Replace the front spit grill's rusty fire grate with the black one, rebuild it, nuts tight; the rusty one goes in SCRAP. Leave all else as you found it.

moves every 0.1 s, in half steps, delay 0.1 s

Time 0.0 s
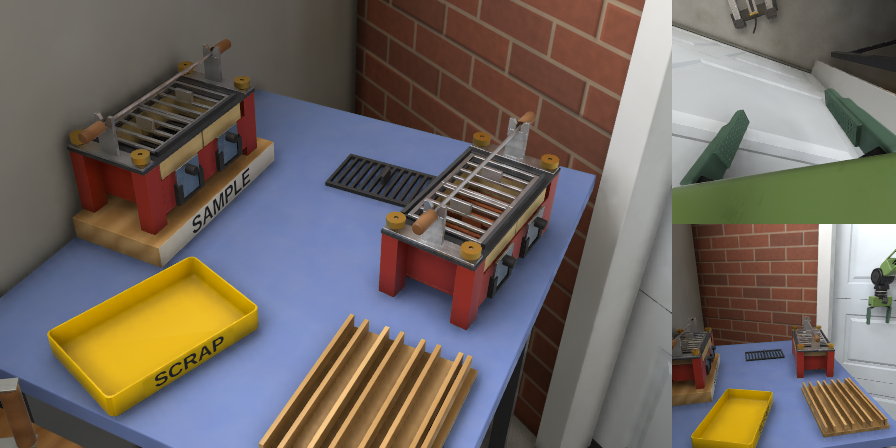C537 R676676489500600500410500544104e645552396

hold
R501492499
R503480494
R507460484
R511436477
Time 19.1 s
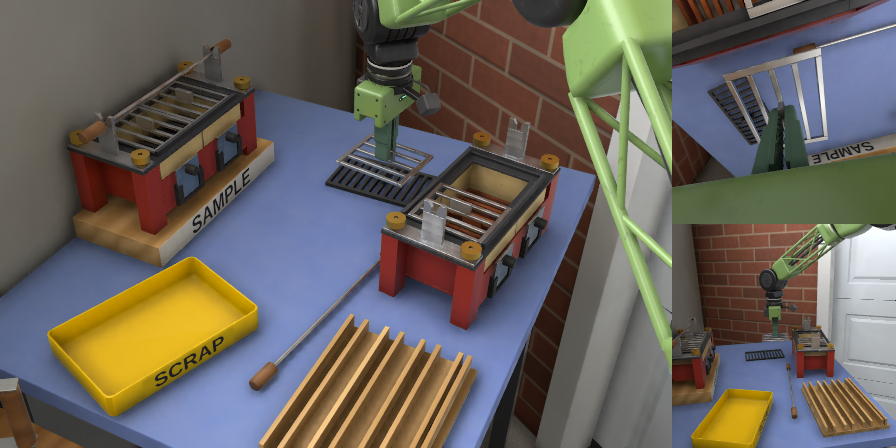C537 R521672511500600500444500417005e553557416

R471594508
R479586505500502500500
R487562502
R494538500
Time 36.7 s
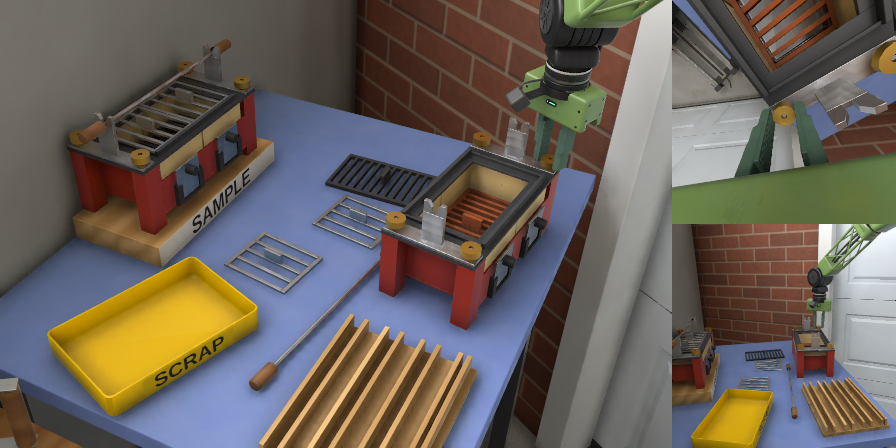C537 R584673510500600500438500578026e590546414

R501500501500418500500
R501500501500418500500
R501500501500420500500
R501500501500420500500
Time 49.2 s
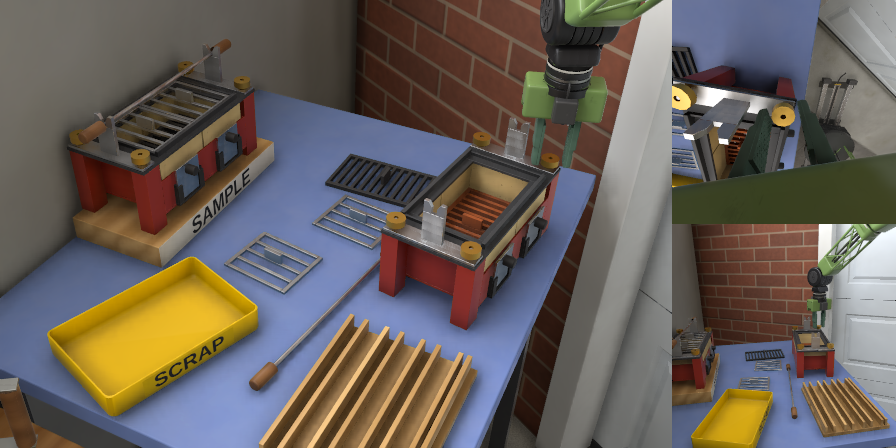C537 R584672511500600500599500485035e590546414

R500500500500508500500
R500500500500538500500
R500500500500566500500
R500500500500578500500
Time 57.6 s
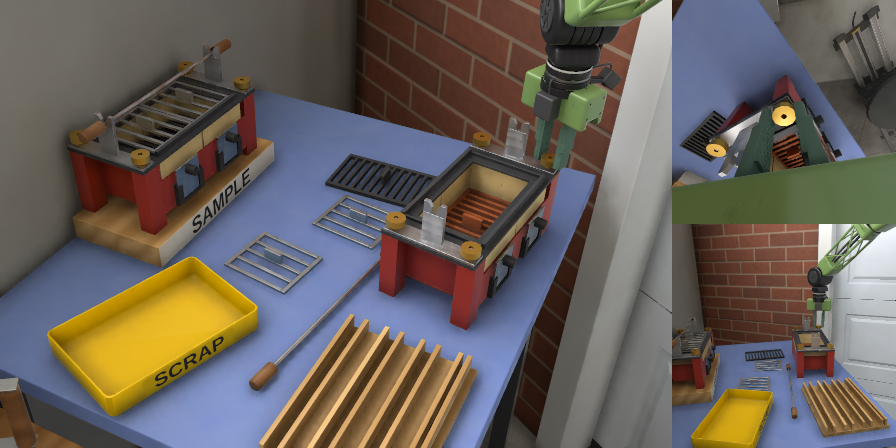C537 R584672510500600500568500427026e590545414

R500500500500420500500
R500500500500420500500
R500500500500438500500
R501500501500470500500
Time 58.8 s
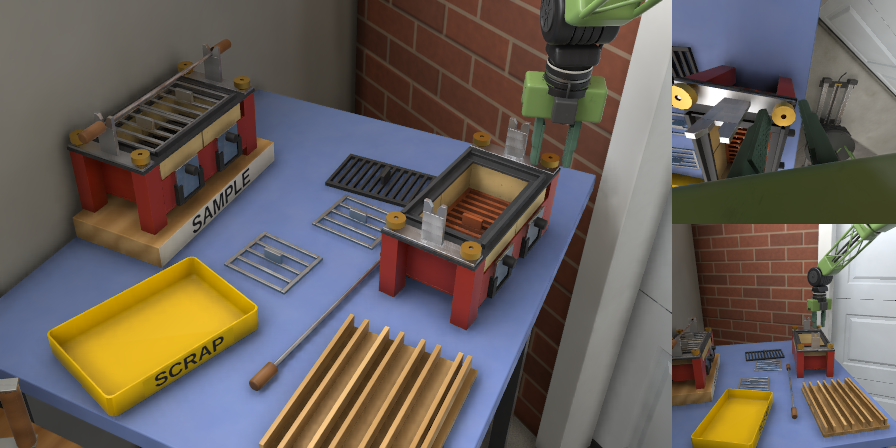C537 R584672511500600500599500484036e590545414

R500500500500564500500
R500500500500578500500
R500500500500580500500
R500500500500580500500
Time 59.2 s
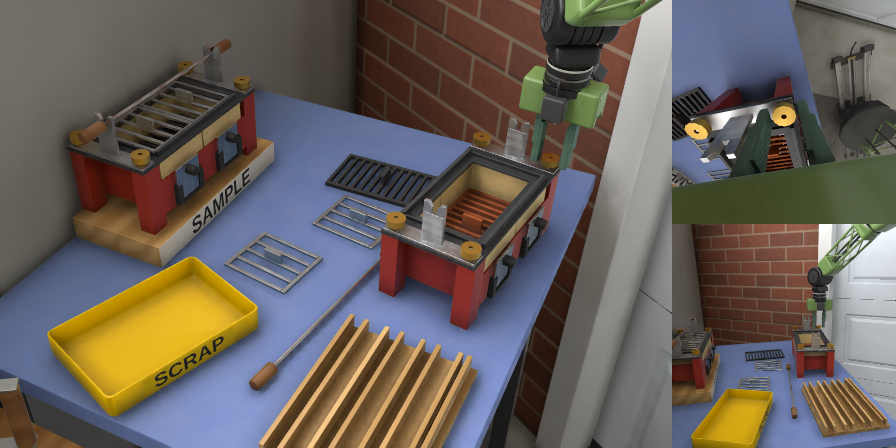C537 R584672511500600500585500447033e590545414

R500500500500580500500
R500500500500580500500
R500500500500582500500
R500500500500582500500
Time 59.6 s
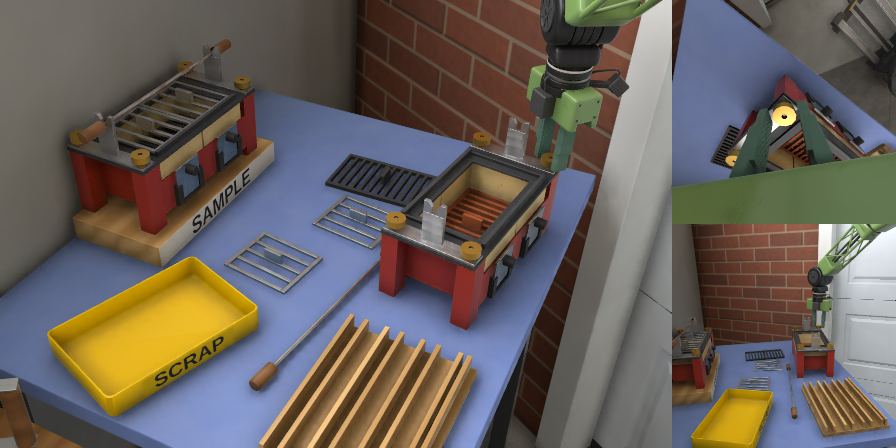C537 R584672511500600500531500405033e590545414

R500500500500580500500
R500500500500580500500
R500500500500580500500
R500500500500580500500
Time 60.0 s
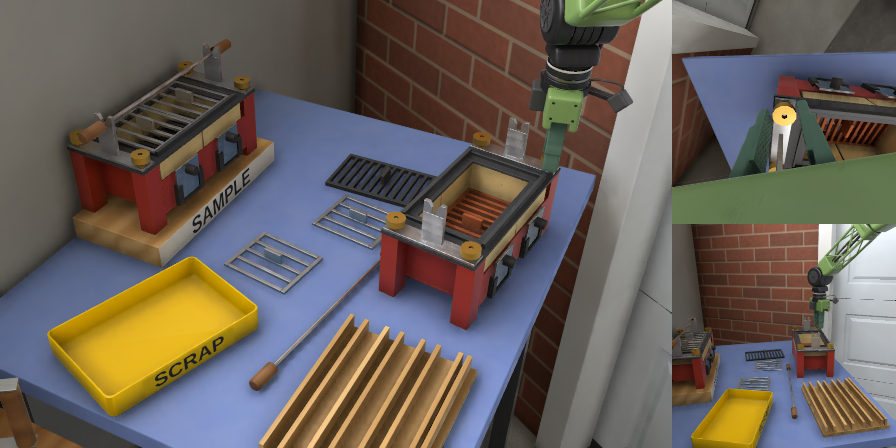C537 R584672511500600501477501403033e590545414

R500500500500580500500
R500500500500580500500
R500500500500580500500
R500500500500580500500
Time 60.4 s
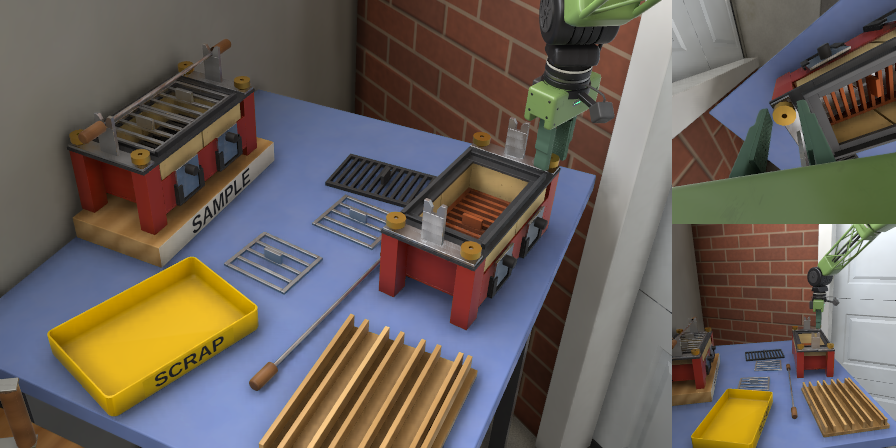C537 R584672511500600501425501434033e590545414

R500500500500582500500
R500500500500582500500
R500500500500580500500
R500500500500580500500
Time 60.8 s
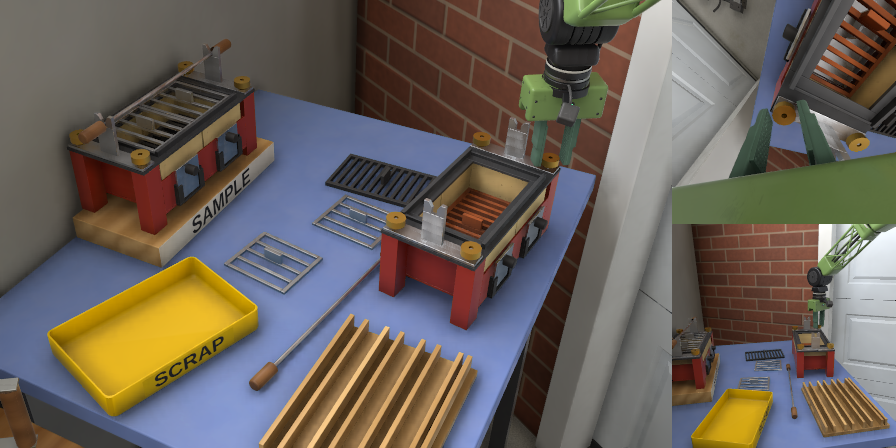C537 R584672511501600500400501490033e590545414

R500500500500580500500
R500500500501580501500
R500500500501580501500
R500500500500580500500
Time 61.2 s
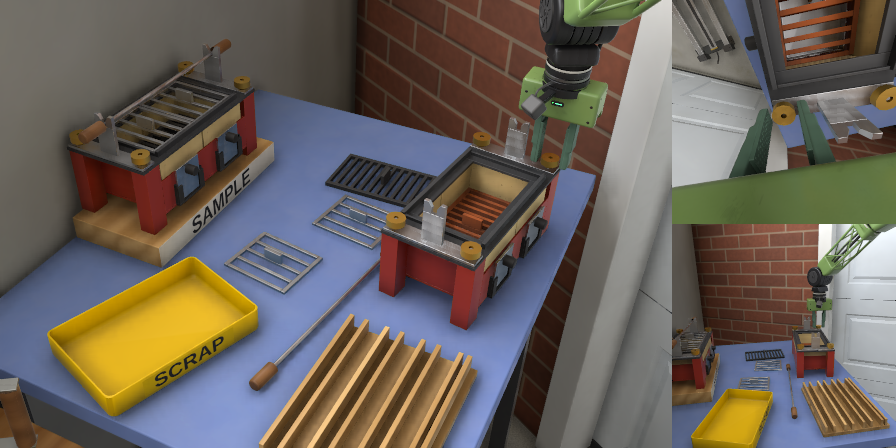C537 R584672511500600500417500556033e590545414

R500502500500580500500
R500502500500580500500
R500500500500582500500
R500500500500582500500
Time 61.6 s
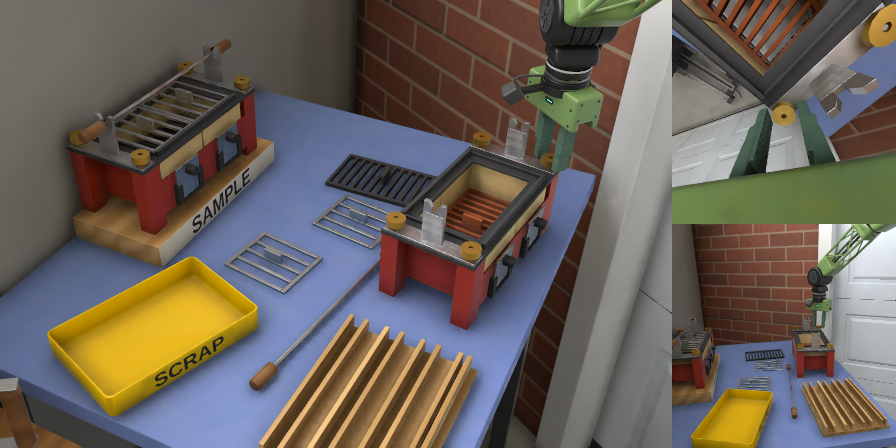C537 R584672511500600500465500594033e590545414

R500498500500580500500
R500500500500580500500
R500500500500580500500
R500500500500580500500
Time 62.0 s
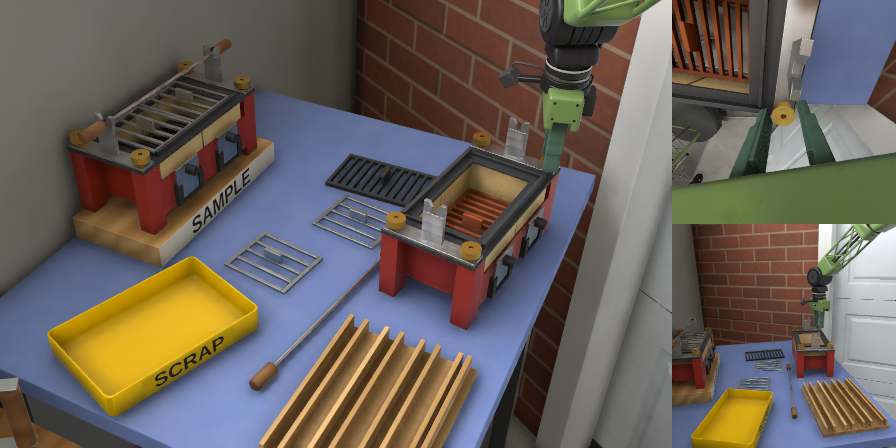C537 R584672511500600500526500597033e590546414

R500500500500580500500
R500500500500580500500
R500500500500580500500
R500500500500580500500
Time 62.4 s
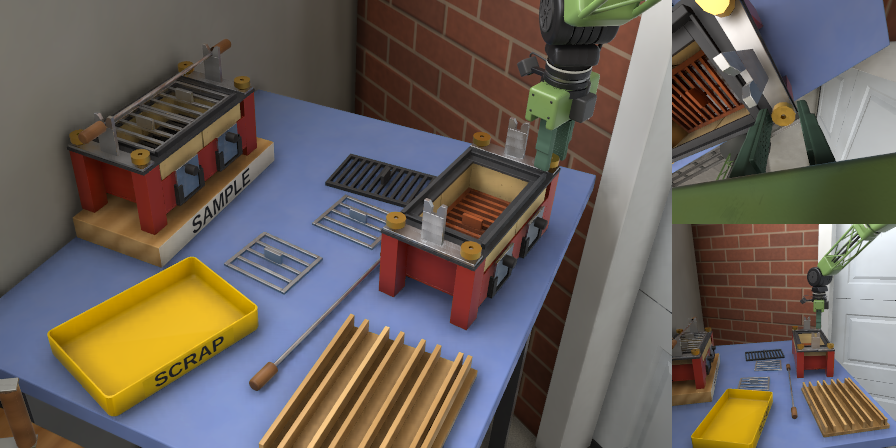C537 R584672511500600500577500564033e590546414

R500500500500570500500
R500500500501540499500
hold
R500500500500502500500
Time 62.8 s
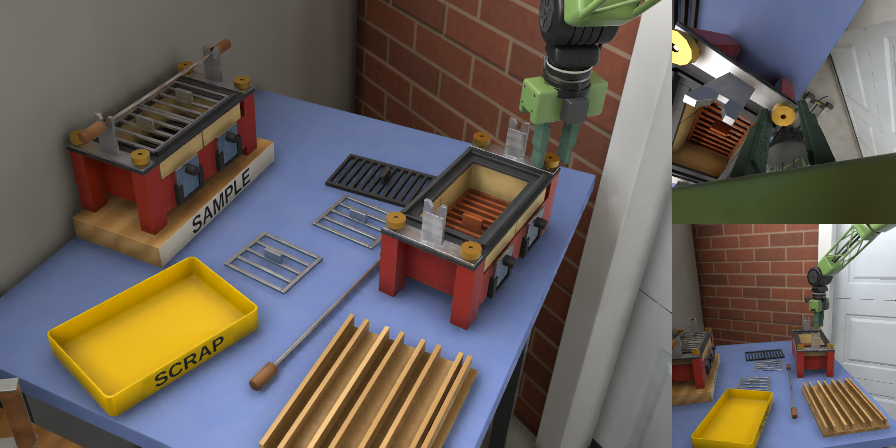C537 R584672511500600500596499528033e590546414

R500500500500500500467
hold
hold
hold
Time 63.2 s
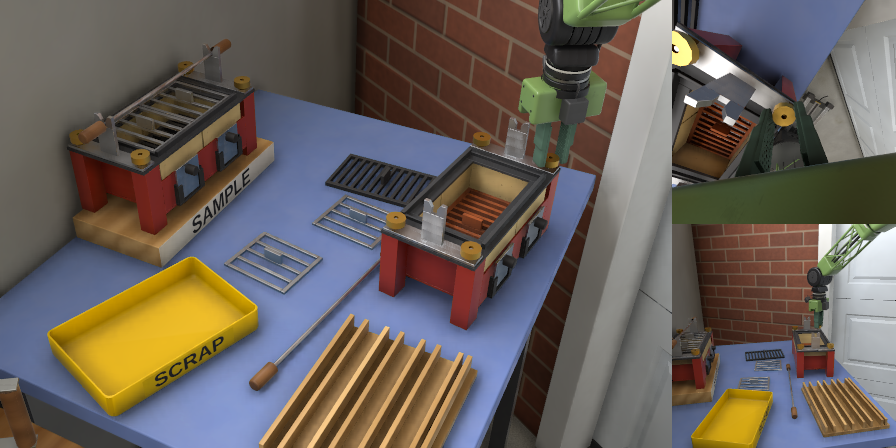C537 R584672511501600500596499528025e590545414

hold
hold
R500500500500490500500
R500500500500458500500
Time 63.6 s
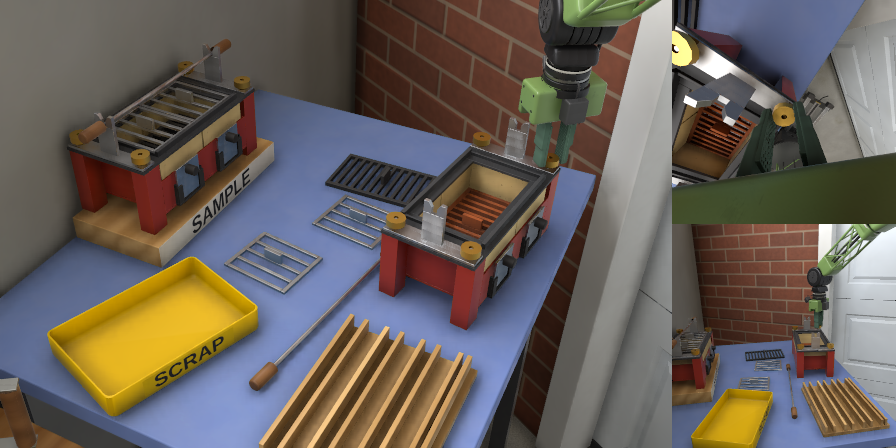C537 R584672511500600500596500529024e590545414

R500498500500430500500
R500498500500422500500
R500498500500420500500
R500498500500420500500
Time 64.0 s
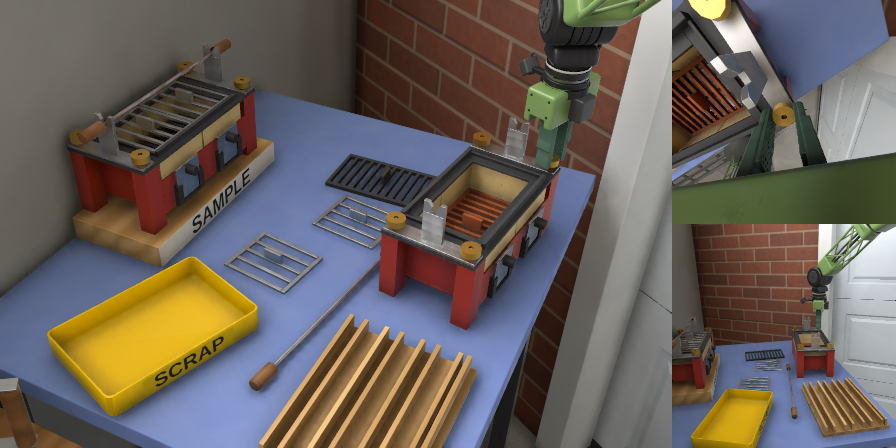C537 R584672511500600500575500566024e590545414

R501498501500420500500
R501498501500420500500
R501498501500420500500
R500498500500418500500
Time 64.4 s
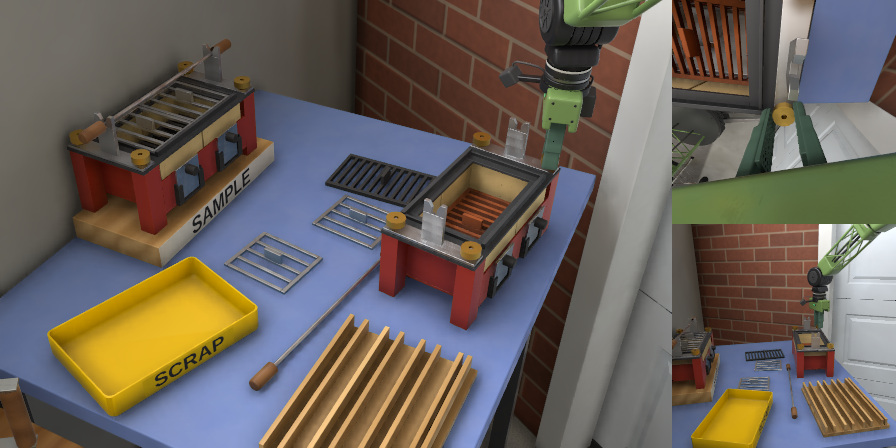C537 R584672510500600500515500599024e590545414

R501496501500418500500
R501496501499420499500
R501496501500420500500
R501496501500420500500
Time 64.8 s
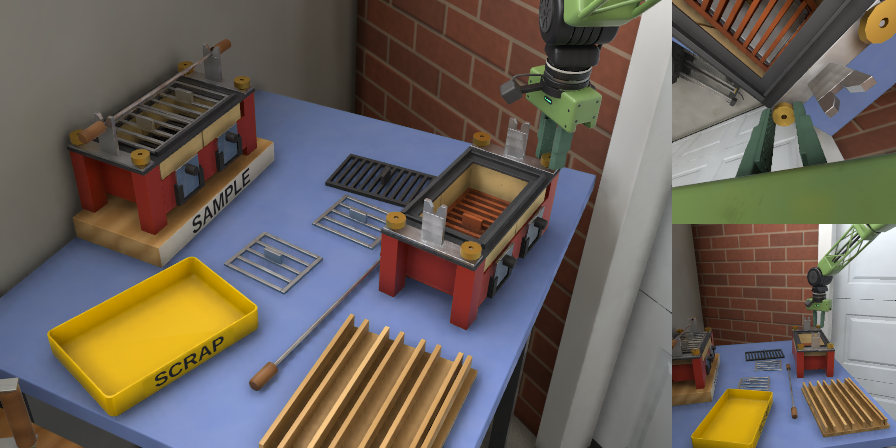C537 R584672510500600500455500589024e590545414

R501496501500420500500
R501496501500420500500
R501496501500420500500
R501496501500418500500
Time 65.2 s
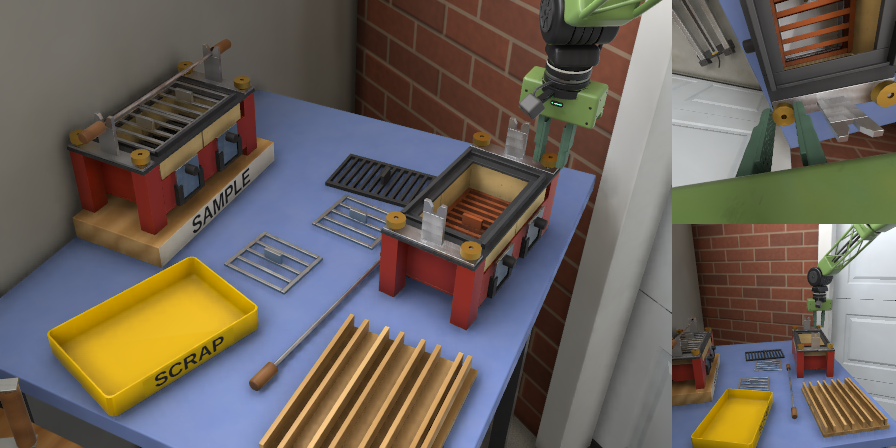C537 R584672510500600500411500546024e590545414

R501496501500418500500
R501494501500420500500
R501494501501420499500
R501494501501420499500
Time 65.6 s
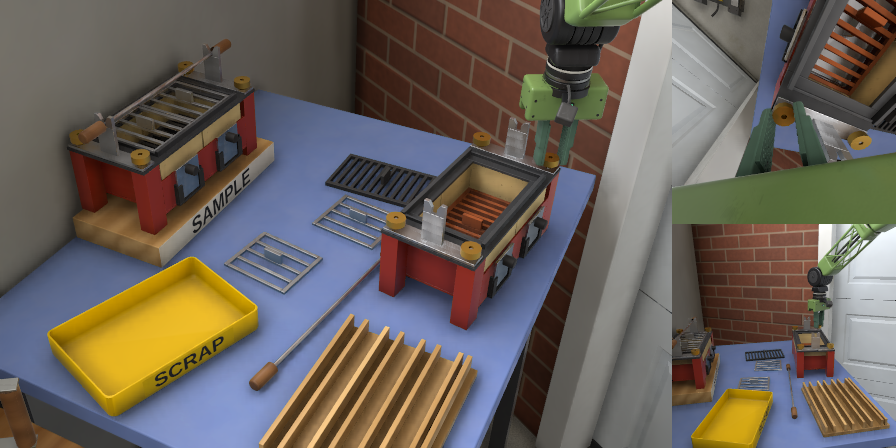C537 R584672510500600500400500494024e590545414

R501494501500420500500
R501494501500420500500
R501494501501420499500
R501494501500418500500
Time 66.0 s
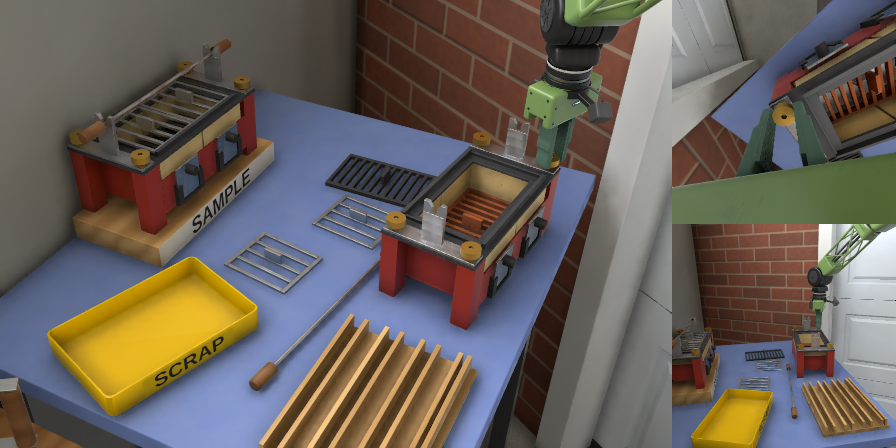C537 R584672510500600500422500437024e590545414

R500494500500418500500
R501494501501420499500
R500492500500420500500
R500492500500420500500
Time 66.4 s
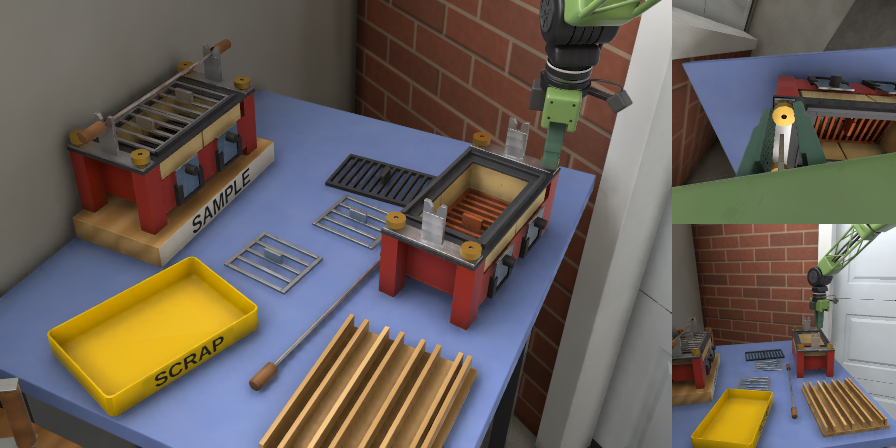C537 R584672510500600500473500404024e590545414

R500492500501420499500
R500492500500420500500
R500492500500418500500
R500492500500418500500
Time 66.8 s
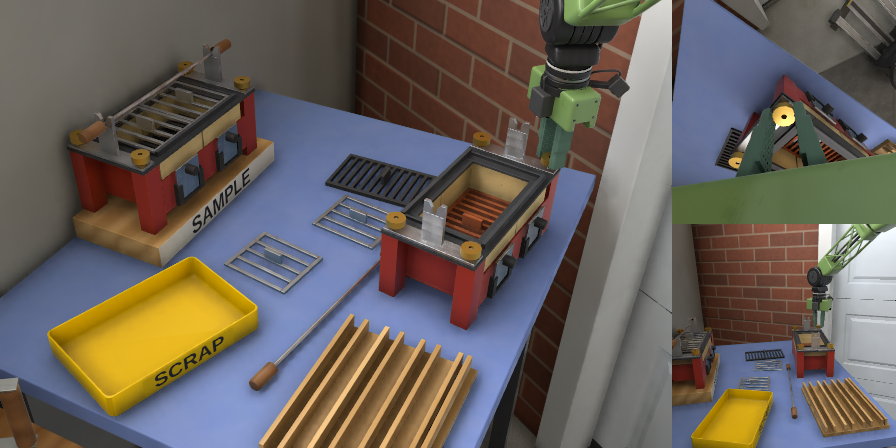C537 R584672510500600500541500409024e590545414

R500492500500420500500
R500492500500420500500
R500490500500420500500
R500490500500420500500
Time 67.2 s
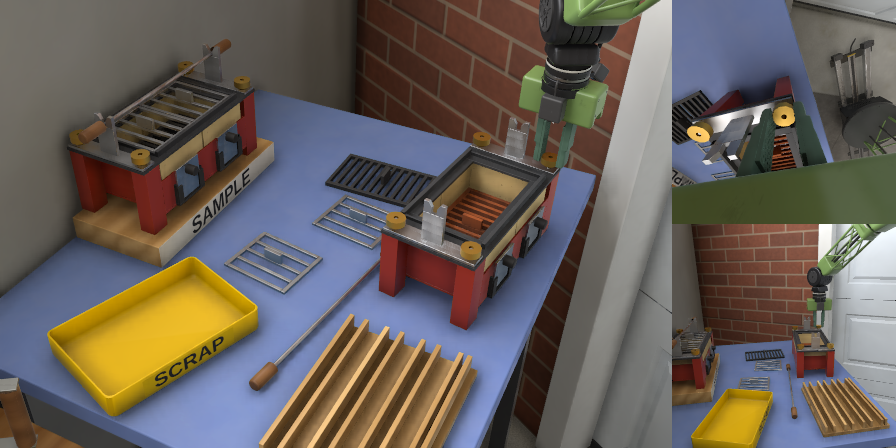C537 R584672511500600500586500450024e590545414

R500490500500434500500
R500490500500466500500
hold
hold
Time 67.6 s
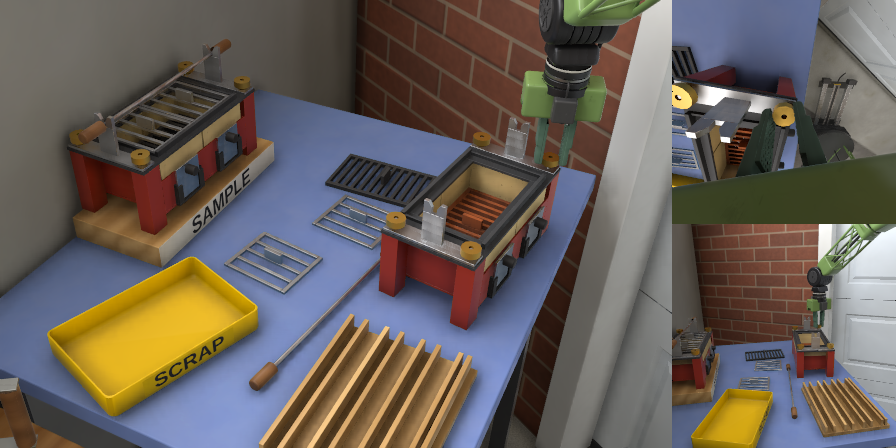C537 R584672511500600500599500485024e590545414

R500490500500500500510
R500490500500500500509
hold
hold
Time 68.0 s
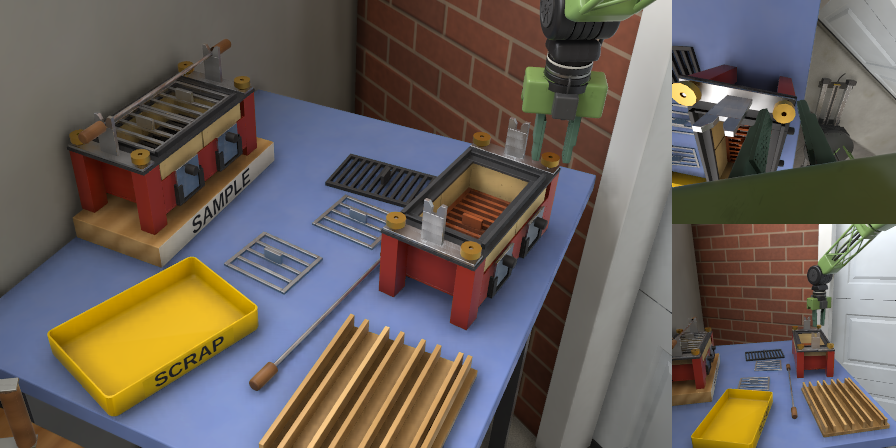C537 R584670511500600500599500485034e590545413

R500504500500504500500
R501502499500532500500
R501502499500564500500
R500502500500578500500
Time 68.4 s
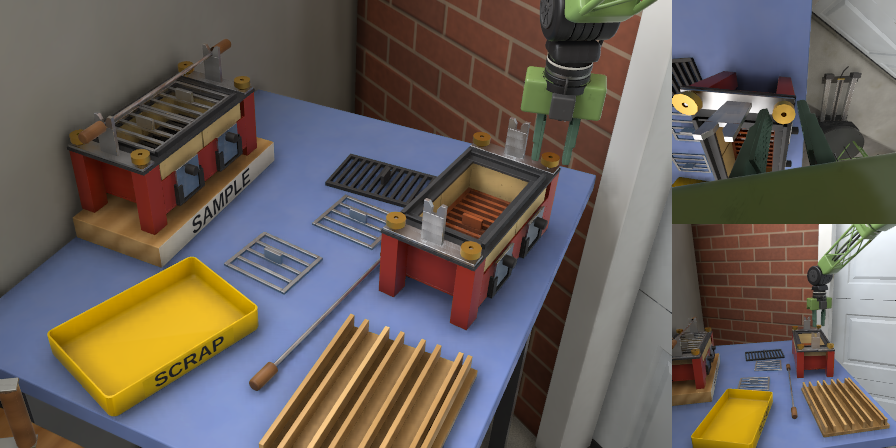C537 R584671511500600500595500469034e590545414

R500500500500580500500
R500500500500580500500
R500500500500580500500
R500500500500580500500
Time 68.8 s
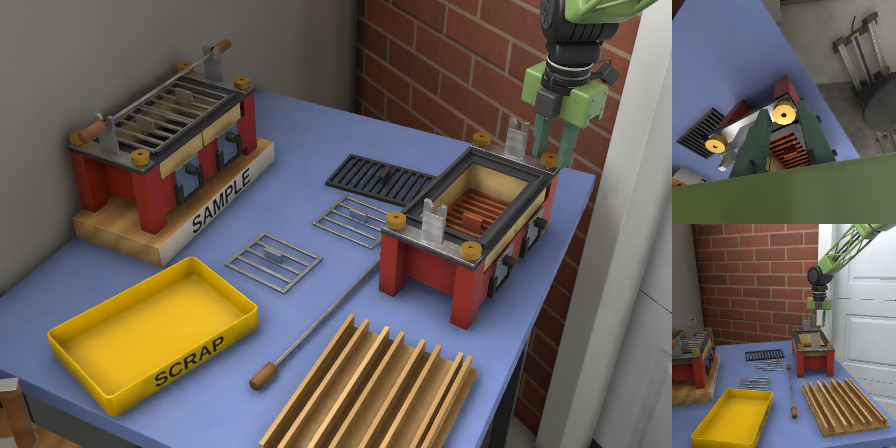C537 R584671511500600500559500420034e590545414

R500502500500580500500
R500500500500580500500
R500500500500582500500
R500500500500582500500
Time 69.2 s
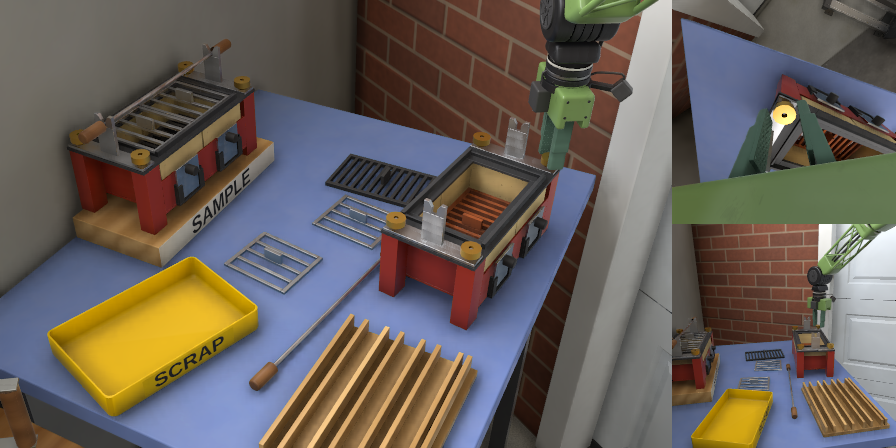C537 R584671511500600500502500400034e590545414

R500500500500580500500
R500500500500580500500
R500500500500580500500
R500502500500580500500
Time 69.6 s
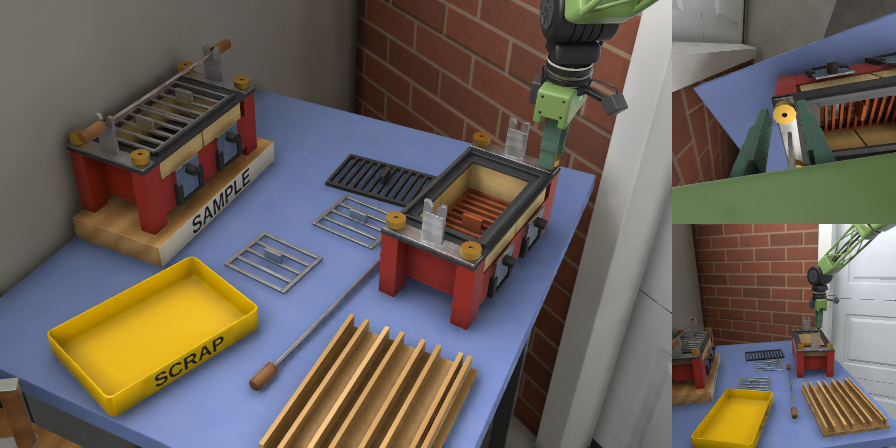C537 R584671511500600500443500418034e590545414

R500502500500580500500
R500500500500580500500
R500500500500580500500
R500500500500580500500
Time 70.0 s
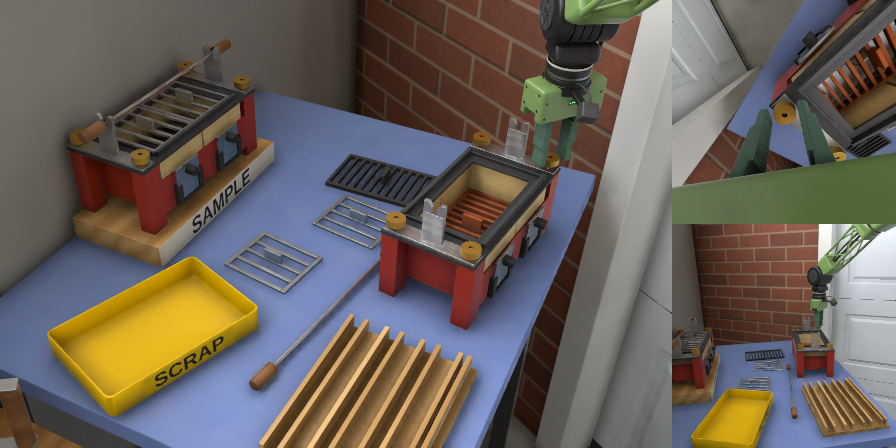C537 R584671511500600500406500465034e590545414

R500500500500582500500
R500500500500582500500
R500502500500580500500
R500502500500580500500
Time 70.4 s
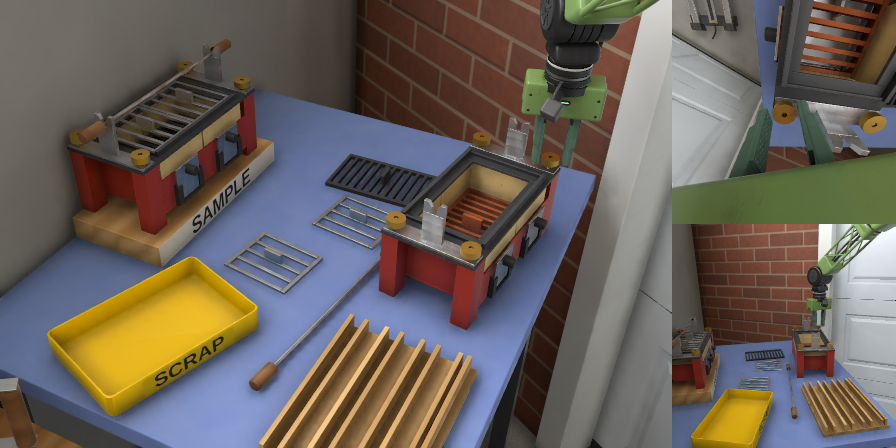C537 R584671511500600500404500527034e590545414

R500500500500580500500
R500500500500580500500
R500500500500580500500
R500500500500580500500
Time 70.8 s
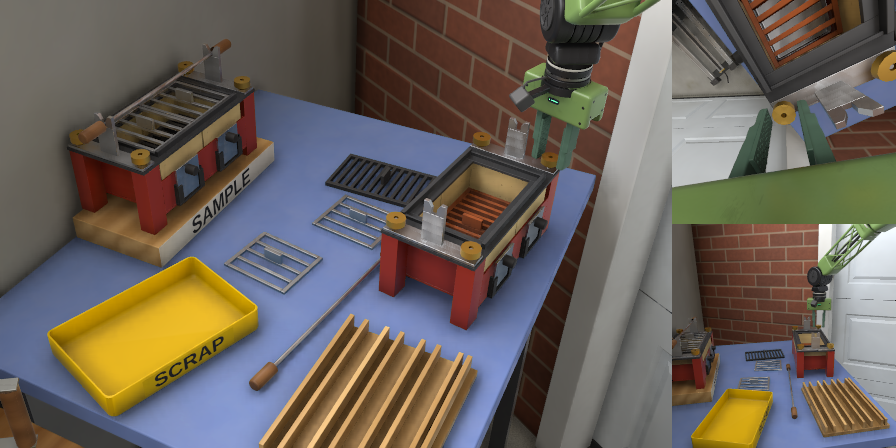C537 R584672511500600500437500577034e590545414

R500500500501580499500
R500500500501580499500
R500500500500580500500
R500502500500582500500
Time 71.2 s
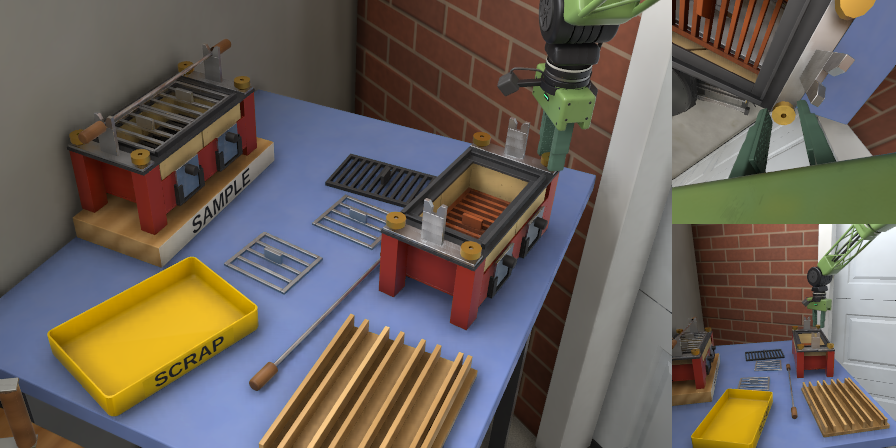C537 R584672511500600500493500600034e590545414

R500502500500582500500
R500500500500580500500
R500500500500580500500
R500500500500580500500
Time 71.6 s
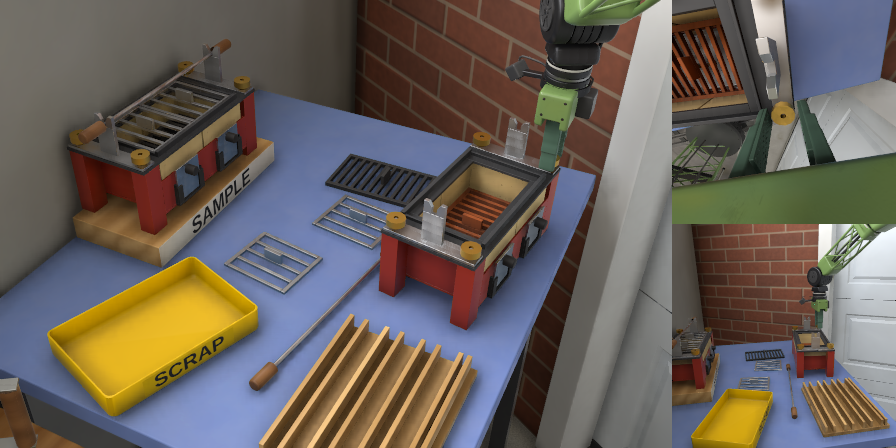C537 R584672511500600500553500585034e590545414

R500500500500580500500
R500500500500580500500
R500502500500572500500
R500500500501544499500
